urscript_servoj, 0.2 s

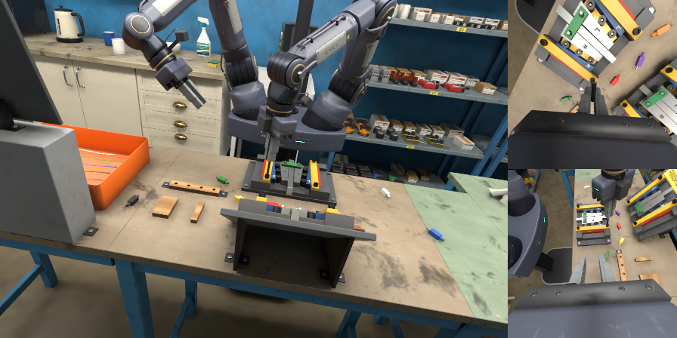R joints -9 23 -41 93 36 85 51, 432 -252 214, 0 71 -70, 100 1 0, 24. L joints -28 50 4 78 -22 62 -12, 501 -38 120, 2 -3 -100, 82 57 0, 6. Torso joints 579. Base. Camera 1174 -26 487, -85 -6 -52, -14 99 10
servoj([-0.1626, 0.3939, -0.7113, 1.6268, 0.6277, 1.4888, 0.8816]) # right
rq_move(200) # right
servoj([-0.4887, 0.8658, 0.0730, 1.3666, -0.3823, 1.0884, -0.2168]) # left
rq_move(242) # left
set_torso([0.579])
set_base([0.000, 0.000, 0.0000])

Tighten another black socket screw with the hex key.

servoj([-0.4169, 0.8810, 0.1882, 1.3530, -0.4643, 1.1326, -0.6650]) # left
rq_move(254) # left
set_base([0.000, 0.000, 0.0001])
